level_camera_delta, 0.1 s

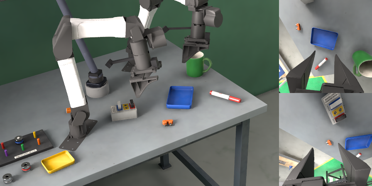R -64 866 1469, 17 98 -7, 16 4 99, 75. L 121 858 1680, -13 96 -26, 16 28 95, 60. Camera 1018, -4 51 86, 100 7 0

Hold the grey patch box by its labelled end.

R469505523499493494500 L466503467500496511500
